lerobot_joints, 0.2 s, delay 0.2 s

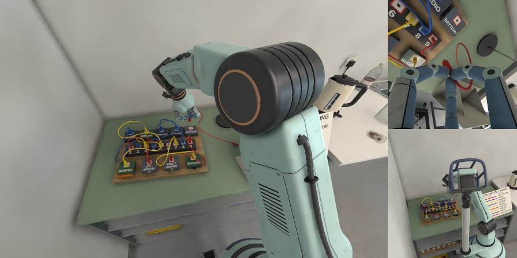R joints -21 27 84 -26 62 106, 556 118 1095, 19 -31 -93, 26 -90 35, 5, tips 0 -14 137, 8 2 132, -9 2 132. Torso joints 302. Base. Camera 49 196 1554, 67 -12 -73, -18 -98 0
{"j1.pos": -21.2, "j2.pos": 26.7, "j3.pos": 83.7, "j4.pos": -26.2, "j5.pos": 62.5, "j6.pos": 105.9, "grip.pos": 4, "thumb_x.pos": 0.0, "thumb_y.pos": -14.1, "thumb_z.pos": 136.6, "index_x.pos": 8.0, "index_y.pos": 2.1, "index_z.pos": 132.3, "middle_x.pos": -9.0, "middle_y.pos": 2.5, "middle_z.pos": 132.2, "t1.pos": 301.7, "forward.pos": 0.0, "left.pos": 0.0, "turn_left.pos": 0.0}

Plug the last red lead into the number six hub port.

{"j1.pos": -30.9, "j2.pos": 39.3, "j3.pos": 76.3, "j4.pos": -33.0, "j5.pos": 63.6, "j6.pos": 112.2, "grip.pos": 0, "thumb_x.pos": 0.0, "thumb_y.pos": -11.0, "thumb_z.pos": 134.4, "index_x.pos": 0.6, "index_y.pos": 0.4, "index_z.pos": 126.9, "middle_x.pos": -1.8, "middle_y.pos": 1.2, "middle_z.pos": 126.8, "t1.pos": 301.7, "forward.pos": 0.0, "left.pos": 0.1, "turn_left.pos": 0.0}
